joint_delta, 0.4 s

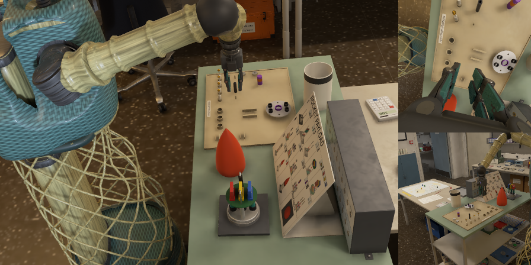R joints 113 15 50 110 -77 -53 5, 628 46 198, -1 -1 -100, 98 -20 -1, 30. Torso joints 796. Base. Camera 419 -1478 1349, 2 74 -67, 98 -14 -13

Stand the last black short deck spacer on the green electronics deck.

R451405526404514495516500 B500500500
